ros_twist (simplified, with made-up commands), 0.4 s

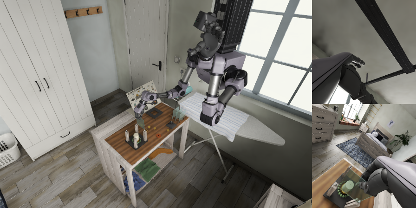R 555 -252 278, 5 2 -100, 93 37 6, 0, tips 15 40 123, 21 53 125, 5 52 124, -12 43 56, -28 40 51. L 512 331 1127, 86 44 25, 36 -18 -92, 96, tips 15 12 123, 26 -105 124, 5 -106 125, -16 -106 122, -40 -102 103. Base. Camera 967 835 1322, -37 -70 -61, -88 47 0

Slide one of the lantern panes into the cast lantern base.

right_twist: {linear: {x: 0.000, y: -0.002, z: -0.019}, angular: {x: 0.04, y: -0.07, z: 0.05}}
right_gripper: {position: 0.000}
right_thumb: {thumb_x: 0.000, thumb_y: 0.000, thumb_z: 0.000}
right_index: {index_x: 0.000, index_y: 0.000, index_z: 0.000}
right_middle: {middle_x: 0.000, middle_y: 0.000, middle_z: 0.000}
right_ring: {ring_x: 0.000, ring_y: 0.000, ring_z: 0.000}
right_little: {little_x: 0.000, little_y: 0.000, little_z: 0.000}
left_twist: {linear: {x: 0.000, y: 0.000, z: 0.000}, angular: {x: 0.00, y: 0.00, z: 0.00}}
left_gripper: {position: 0.096}
left_thumb: {thumb_x: 0.000, thumb_y: 0.000, thumb_z: 0.000}
left_index: {index_x: 0.000, index_y: 0.000, index_z: 0.000}
left_middle: {middle_x: 0.000, middle_y: 0.000, middle_z: 0.000}
left_ring: {ring_x: 0.000, ring_y: 0.000, ring_z: 0.000}
left_little: {little_x: 0.000, little_y: 0.000, little_z: 0.000}
cmd_vel: {linear: {x: 0.000, y: 0.000}, angular: {z: 0.000}}
